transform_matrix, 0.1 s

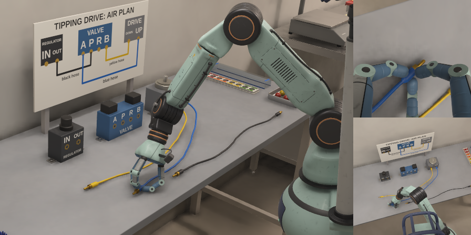R 476 154 857, 14 54 -83, 94 19 28, 13, tips 0 -15 132, 12 7 131, -12 7 132. Base. Camera 76 1590 1769, 19 -89 -41, -96 -25 9
matrix: -0.304 0.943 0.136 0.476 0.823 0.188 0.537 0.154 0.480 0.275 -0.833 0.857; gripper: 0.013; thumb: 0.000 -0.015 0.132; index: 0.012 0.007 0.131; middle: -0.012 0.007 0.132
base: 0.000 0.000 0.000

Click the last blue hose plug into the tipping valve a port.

matrix: -0.315 0.938 0.144 0.476 0.788 0.173 0.591 0.153 0.530 0.299 -0.794 0.858; gripper: 0.000; thumb: 0.000 -0.010 0.129; index: 0.007 0.004 0.129; middle: -0.005 0.002 0.127
